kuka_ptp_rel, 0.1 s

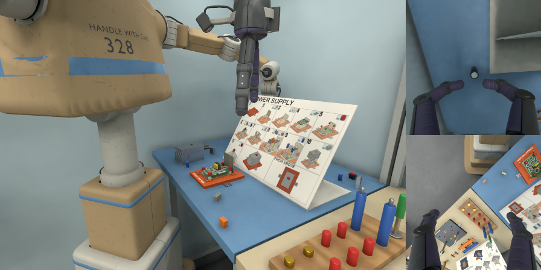R joints 124 7 -116 93 -67 33 85, 393 -114 309, 0 0 -100, 0 100 0, 126, tips 0 -74 146, 0 74 147. L joints 83 52 -118 61 -57 11 148, 398 517 58, 0 0 -100, -72 -70 0, 31, tips 0 24 130, 0 -23 131. Torso joints 639. Base. Camera 441 -481 350, -33 91 -27, 94 33 -3

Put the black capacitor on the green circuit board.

L: PTP_REL {A1 -0.37, A2 -0.29, A3 0.03, A4 -0.43, A5 0.26, A6 0.09, A7 -0.02}
L: GRIP(31.3)
